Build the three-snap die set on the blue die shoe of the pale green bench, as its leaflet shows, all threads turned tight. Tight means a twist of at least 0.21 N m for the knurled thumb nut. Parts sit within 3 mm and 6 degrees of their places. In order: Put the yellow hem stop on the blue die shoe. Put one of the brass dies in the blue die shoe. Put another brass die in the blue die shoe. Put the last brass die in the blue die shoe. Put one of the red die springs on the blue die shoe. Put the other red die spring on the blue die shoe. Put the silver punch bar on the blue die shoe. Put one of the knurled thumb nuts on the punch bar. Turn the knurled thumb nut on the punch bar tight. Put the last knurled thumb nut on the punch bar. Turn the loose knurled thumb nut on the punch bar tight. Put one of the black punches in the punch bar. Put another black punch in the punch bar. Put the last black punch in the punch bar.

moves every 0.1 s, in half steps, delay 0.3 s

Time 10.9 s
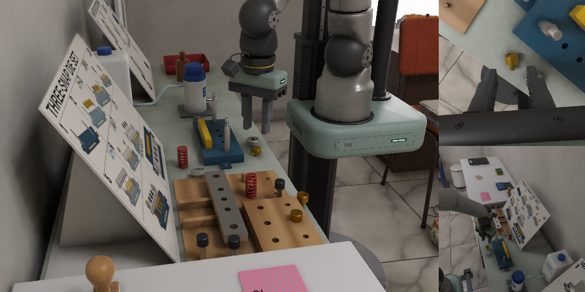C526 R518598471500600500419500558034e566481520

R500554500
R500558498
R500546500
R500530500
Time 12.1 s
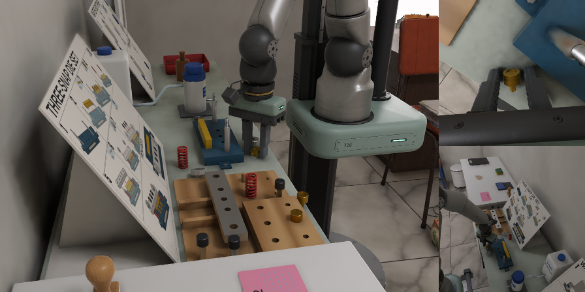C526 R518612471500600500419500558018e558484513

hold
R503486495500494500500
R505474487500486500500
R514478470500478500500
R519492457502472500500
R518510459502472500500
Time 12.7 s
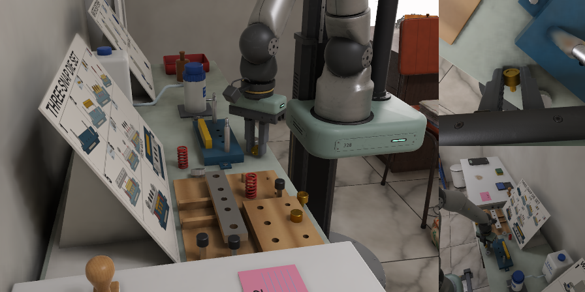C526 R518610470500600499417500555018e559483513

R512522469500478500500
R507520484498488500500
R501512496
R500506500
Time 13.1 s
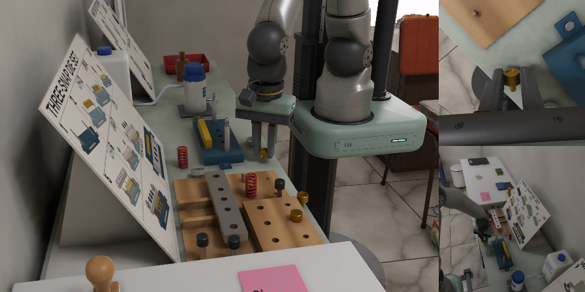C526 R522610461500600500407500537018e558485510

R500504500500500500516
R500502500
hold
hold
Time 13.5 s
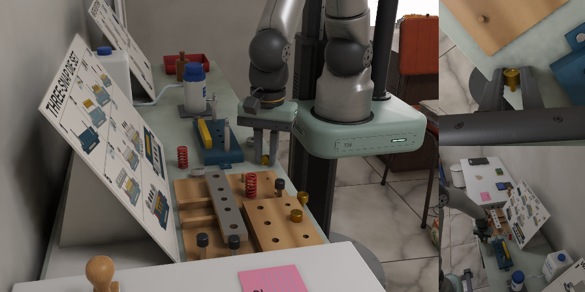C526 R522612461500600500406500535018e557485509

R500500500502500500500
R500496500513500495500
R500492500525500491500
R500494498530500489500e471520463
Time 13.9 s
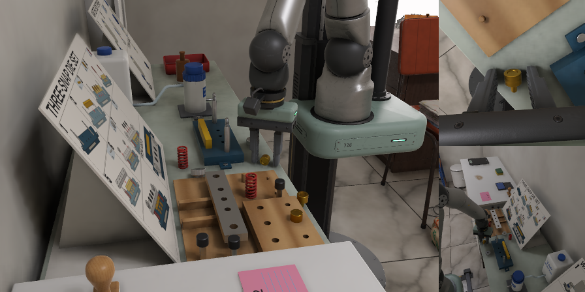C526 R522612461500600500406500535034e557485509

R500496500532500489500
R498498498532500489500
R500498498530500489500
R500498500530500489500
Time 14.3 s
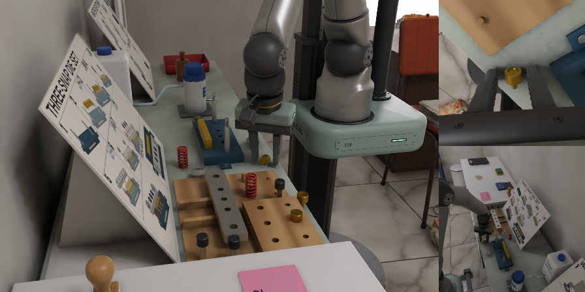C526 R522611461507598518406500535034e554488503

R500498500530500489500
R500500498532500489500
R500498500530500489500
R500498500517500494500
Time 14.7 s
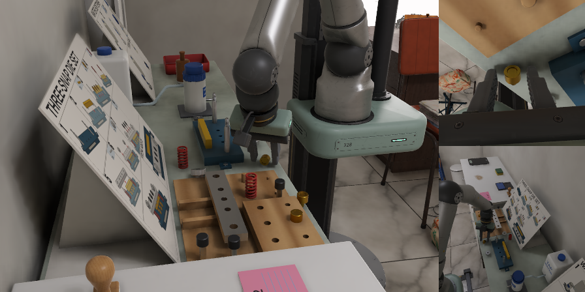C526 R522610460515590540406500535034e548494494

hold
hold
hold
R498506500500498498500
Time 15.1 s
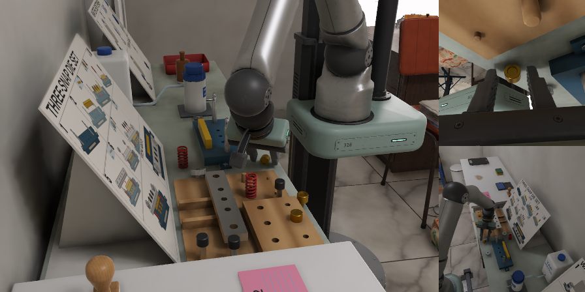C526 R522610460520581555406499535034e544501485

R498510500500496498466
R498508500
hold
hold
hold
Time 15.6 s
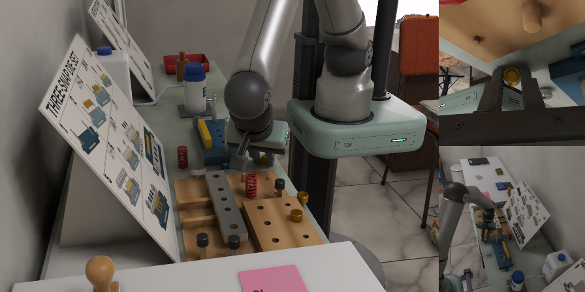C526 R522611460520581555406500533019e543501485

hold
R500482500
R500462500497504503500
R502458498489514505500
R501466496483520506500
R499470496479524509500
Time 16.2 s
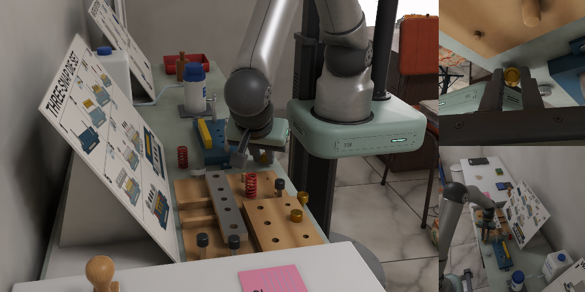C526 R522608460519581555406500533018e544501485

R499472496478526511500
R497470495478524513500
R497470497478524513500
R496470499481526514500
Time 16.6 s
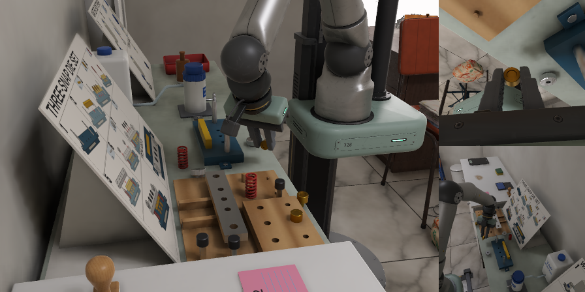C526 R522601460522589540412500548018e548494494

R494470499481524514500
R494470499481524516500
R492470502483524516500
R490470502483524518500
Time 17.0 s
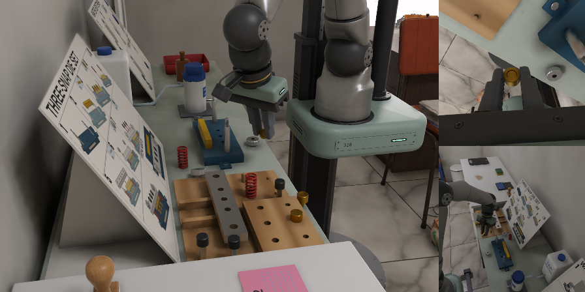C526 R521594459518596522423500564018e555487504

R487470505483524518500
R486472509484524520500
R482476512486524519500
R481478516488524519500
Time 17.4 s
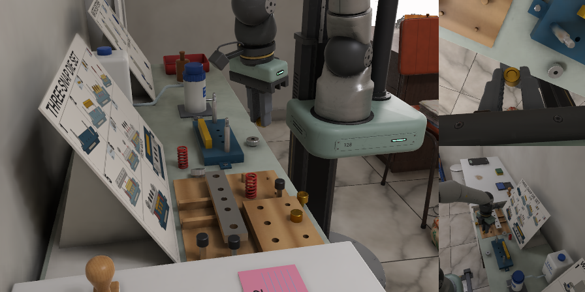C526 R518587459506600504438500578018e565482516

R480482519488524521500
R478486521489524523500
R477492524489524523500
R473498524491526523500
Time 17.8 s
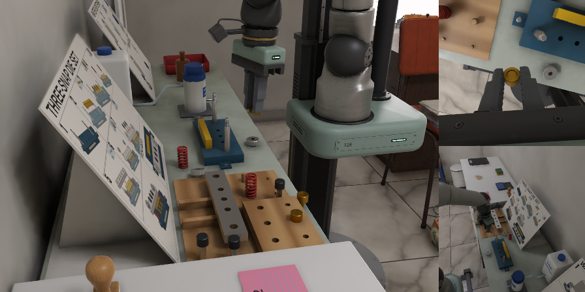C526 R515583462492600495451500587018e570480523

R473502524493526524500
R475506524495524524500
R479510525495524524500
R480516523495524524500
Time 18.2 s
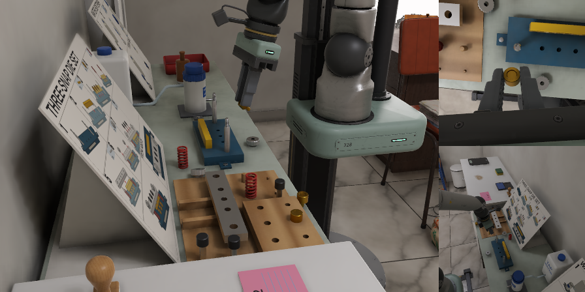C526 R509582468474596491469500595018e576479530

R482520520495524526500
R483522516497526525500
R487524513499526525500
R488526513499524525500
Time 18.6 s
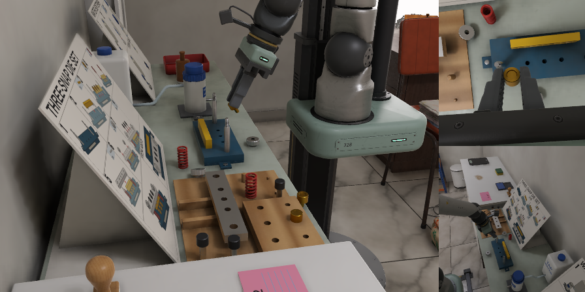C526 R504585473453588495489500599018e578479531

R488528513501524524500
R490526510501526524500
R492526508504526526500
R495526507504524526500
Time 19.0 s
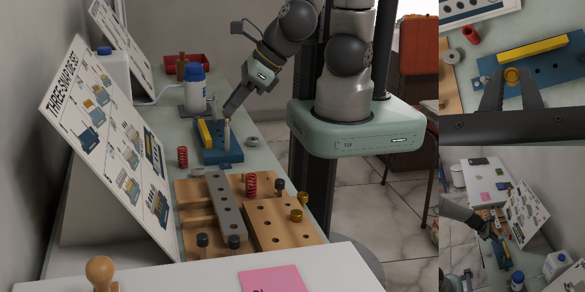C526 R502590476439579504506499600018e575479527

R495528507503524524500
R497530507504522520500
R498530502505516515500e458528440
R498520502504508509500
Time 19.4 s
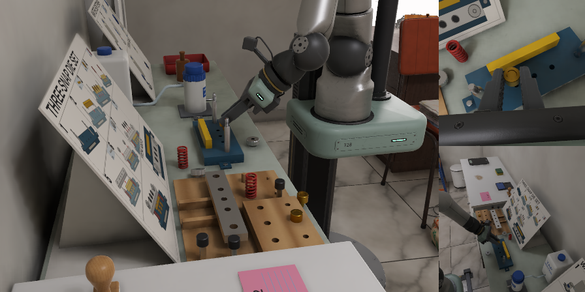C526 R500596478427566518524500597018e567482515

hold
hold
hold
R502502500501500506500
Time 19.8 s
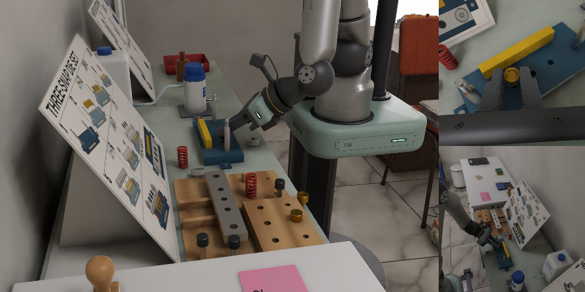C526 R499601479424558528534500594018e559487502

R502504500502502510500
R502506500502502508500
R500508500
R500510500
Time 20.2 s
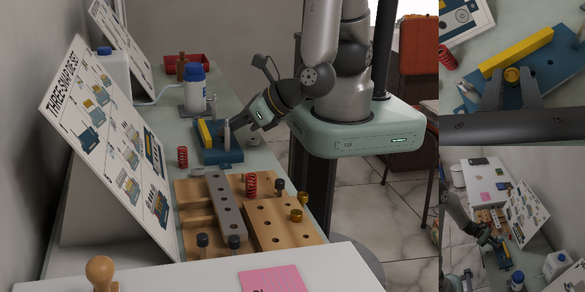C526 R500601478422555528534500594018e558488500

R500512500
R500514502
R500514500
hold
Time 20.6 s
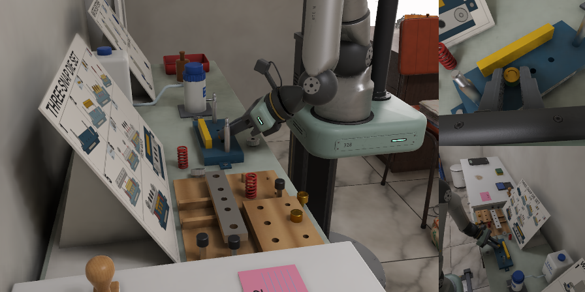C526 R500603479421554529534500594018e557489497

R500502500
hold
hold
R500500500500500500510
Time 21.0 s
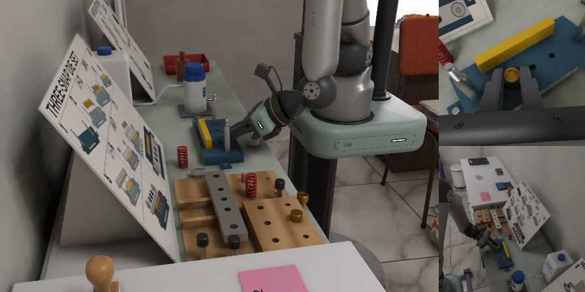C526 R500605479421554529534500594018e556490496

hold
hold
hold
R500496500
R500474500500500498500
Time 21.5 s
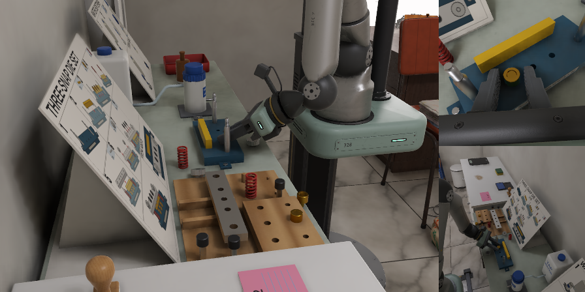C526 R500605479421554529534500594028e556490496

R500450500499502494500
R502426502495510487500
R506412499491518477500
R507404496488520474500
R508404492488520474500
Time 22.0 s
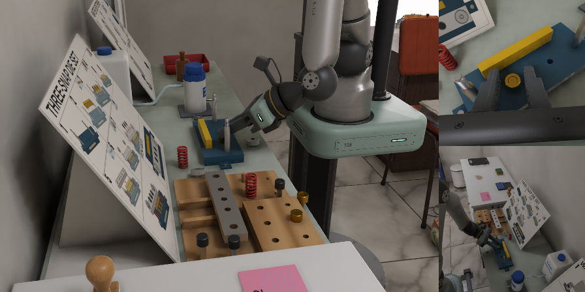C526 R500600479422556529535500594028e559487502

R510404488486520474500
R512406481486520474500
R515412468485522477500
R520424451485522477506
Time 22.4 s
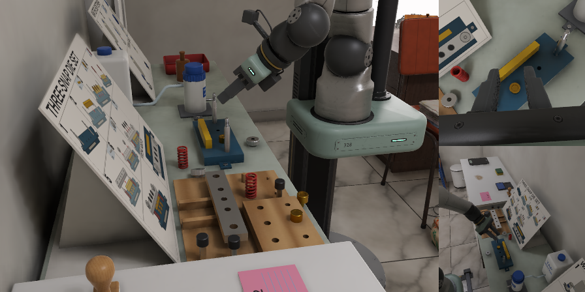C526 R502579478438571534548500588028e571480520

R529454428483520477500
R534484411483520477500
R537500400481520478500
R537506398481520480500
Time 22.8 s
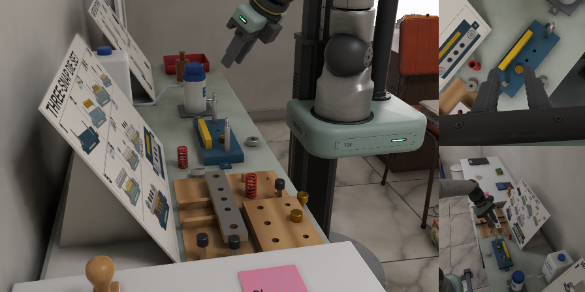C526 R505560471458585532561500579033e574479525

R537504400479520480500
R535504398477520480500e463518455
R537504398478520482500
R535504398478520482500
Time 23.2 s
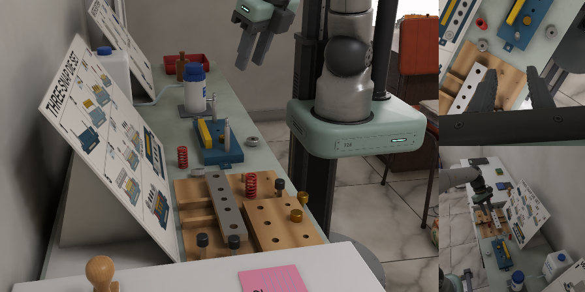C526 R513558450477594524572500569034e567482514

R536504396476520485500
R533508399479518486500
R529534410486510493500
R523566427
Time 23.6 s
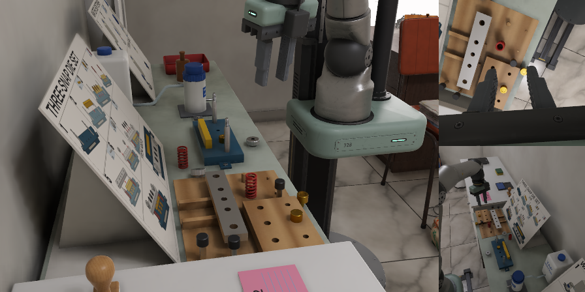C526 R521558427494599510582499557034e560486504

R516592451
R510606469e480528464
R505610485
R502608491
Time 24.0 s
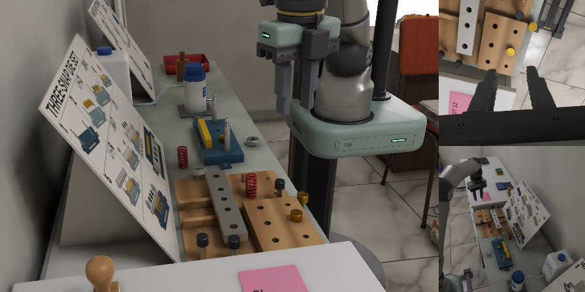C526 R528568406500600500586500550034e555494490

R501592496
R500570498
R500538500
R500514502
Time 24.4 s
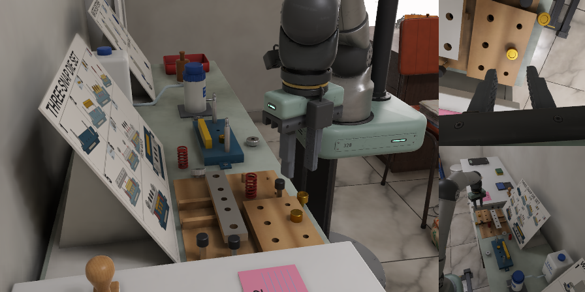C526 R529591403500600500587500550034e551499483

hold
hold
R500524500
R500546500
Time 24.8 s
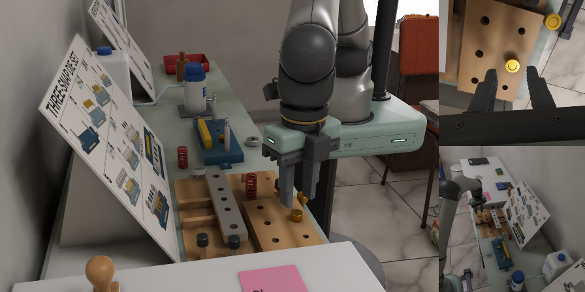C526 R529599403500600500586500550034e551500481

R500542500
R500522500
R500508500
hold
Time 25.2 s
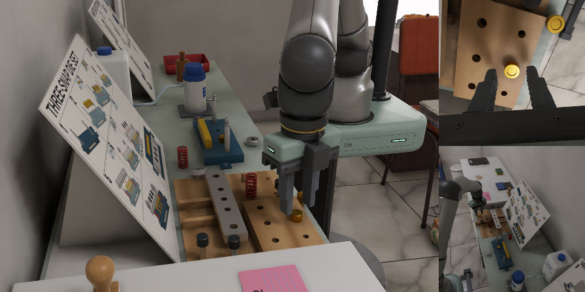C526 R529604403500600500586500550034e550502480

R500500500
R500500500500500498466
hold
R500500500500500500500
